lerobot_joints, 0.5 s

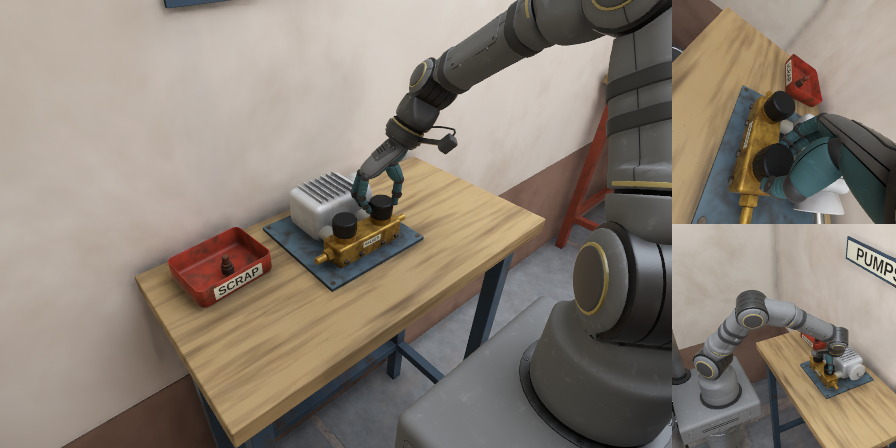R joints 47 30 32 102 18 49 -94, 470 -71 905, -6 -12 -99, 46 88 -13, 33, tips 12 16 104, 18 63 105, 3 61 105. Torso joints 535. Base. Camera 15 385 1325, 64 -50 -59, -62 -78 -1
{"j1.pos": 47.4, "j2.pos": 30.4, "j3.pos": 31.9, "j4.pos": 102.1, "j5.pos": 18.3, "j6.pos": 48.6, "j7.pos": -94.1, "grip.pos": 41, "thumb_x.pos": 12.3, "thumb_y.pos": 16.0, "thumb_z.pos": 104.2, "index_x.pos": 17.5, "index_y.pos": 62.9, "index_z.pos": 105.0, "middle_x.pos": 2.6, "middle_y.pos": 61.2, "middle_z.pos": 104.7, "t1.pos": 534.5, "forward.pos": 0.0, "left.pos": 0.0, "turn_left.pos": 0.0}

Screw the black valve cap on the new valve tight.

{"j1.pos": 21.5, "j2.pos": 14.1, "j3.pos": 8.2, "j4.pos": 121.1, "j5.pos": 13.1, "j6.pos": 16.9, "j7.pos": -23.3, "grip.pos": 23, "thumb_x.pos": 16.5, "thumb_y.pos": 45.1, "thumb_z.pos": 94.2, "index_x.pos": 16.8, "index_y.pos": 42.2, "index_z.pos": 99.1, "middle_x.pos": 3.6, "middle_y.pos": 52.9, "middle_z.pos": 102.2, "t1.pos": 534.6, "forward.pos": -0.1, "left.pos": 0.0, "turn_left.pos": 0.0}
